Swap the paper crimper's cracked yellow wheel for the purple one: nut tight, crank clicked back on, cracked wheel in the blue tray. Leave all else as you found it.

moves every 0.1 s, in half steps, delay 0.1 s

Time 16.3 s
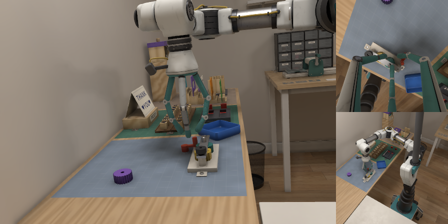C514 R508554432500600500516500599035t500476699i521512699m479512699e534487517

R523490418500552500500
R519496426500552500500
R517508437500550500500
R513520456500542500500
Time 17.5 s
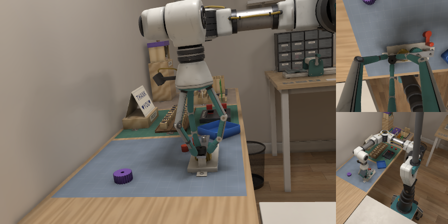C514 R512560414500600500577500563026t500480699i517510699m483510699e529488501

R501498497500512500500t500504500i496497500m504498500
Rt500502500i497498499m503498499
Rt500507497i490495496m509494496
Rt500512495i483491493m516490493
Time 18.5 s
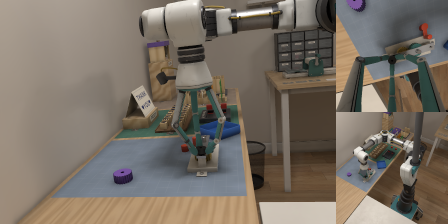C514 R512560414500600500585500553020t500484698i514508699m486508699e529488501

R501498497500396500500
R501496497500372500500
R501496497500358500500i485490494m518492493
R501496497500352500500
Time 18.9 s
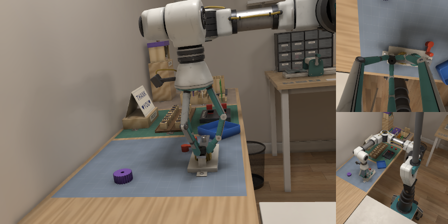C514 R512560414500600500545500589020t500484698i513509699m485507699e529489501

R501498497500350500500
R501498497500348500500
R502498499500348500500
R502496499500348500500i485489494m519493493
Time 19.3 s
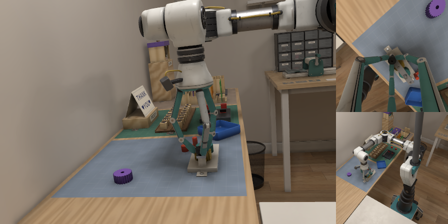C514 R512560414500600500466500594020t500484698i513509699m485507699e529489501

R502496499500348500500
R501498497500350500500
R501498497500350500500
R501498497500350500500
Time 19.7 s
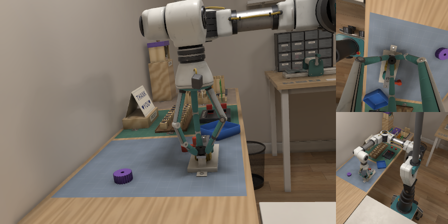C514 R513560414500600500408500539020t500484698i514509699m486508699e529489501

R501498497500348500500
R499498498500348500500
R499496498500348500500
R501496497500354500500
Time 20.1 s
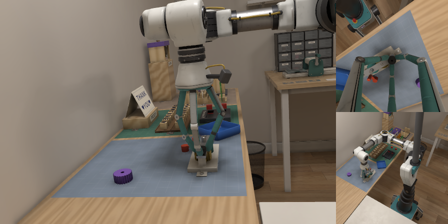C514 R513560414500600500409500459020t500484698i514508699m486508699e529489501

R501498497500392500500
R501498497
hold
hold
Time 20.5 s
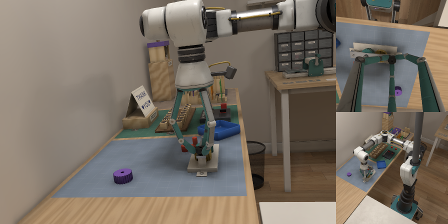C514 R512560414500600500444500417020t500484698i514508699m486508699e529489502

hold
hold
R501498497500506500500t500506498i492495497m509496497
R501498497500518500500t500499500i500500501m501500500
R501498497500556500500i501500500m499500500
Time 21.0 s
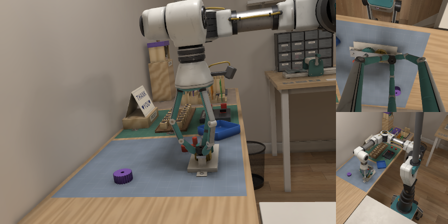C514 R512560414500600500445500416020t500484698i515508699m486508699e529489501

R501498497500598500500t500499500i501501500m499501500
R501498497500630500500t500499500i501502500m498501500
R501498497500646500500t500498500i501502500
R501498497500650500500
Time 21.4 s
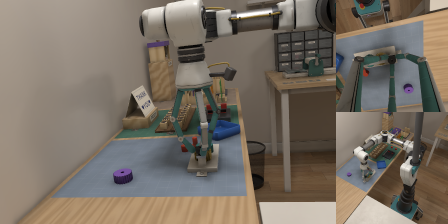C514 R512560414500600500416500446025t500481699i517509699m484510699e529490501

R501498497500652500500
R501498497500654500500i501500500m498501500
R502498499500654500500t500499500i501501500e501494502
R502498499500654500500i501501500m498501500
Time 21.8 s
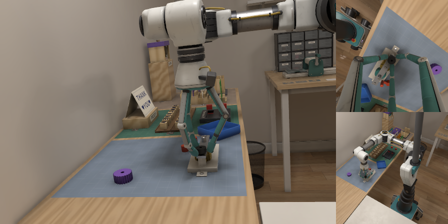C514 R512560414500600500403500524028t500479699i518510699m483510699e529490501

R502498499500652500500t500499501
R501498497500652500500t500499501i501500500
R501498497500652500500
R501498497500654500500
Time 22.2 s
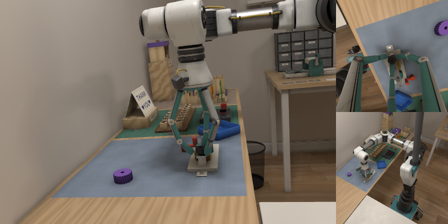C514 R512560414500600500453500588031t500478700i519511700m481511699e529489501

R501498497500654500500
R501498497500654500500
R501498497500654500500
R501498497502652499500
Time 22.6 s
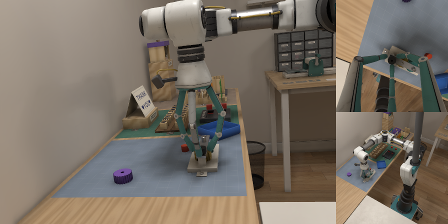C514 R512560414500600500534500594032t500478700i519511700m481511699e529489502

R501498497502652499500
R501498497502652499500
R501498497501654502500
R502498499501654502500
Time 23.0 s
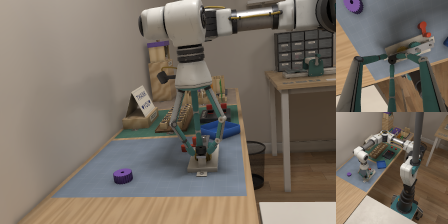C514 R512560414500600500592500538032t500478700i519511700m481511699e529489501

R502498499501654502500
R502500499500654500500
R501500497500652500500
R501498497500652500500
